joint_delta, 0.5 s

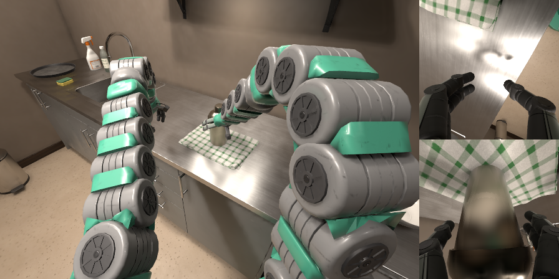R joints 8 5 3 30 8 0 -107, 699 -301 105, 72 -5 -70, 6 100 0, 122, tips 0 -71 145, 12 69 146, -12 69 146. L joints -48 21 18 0 -14 33 -29, 796 -32 103, 23 -8 -97, -76 61 -23, 50, tips 0 34 146, 12 -33 147, -12 -33 147. Camera 31 -28 593, 74 -25 -63, -32 -95 0

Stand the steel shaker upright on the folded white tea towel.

R502495501505497499501499t500501500i500500500m500500501 L500500500500500500500499t500500500i500500500m500500500
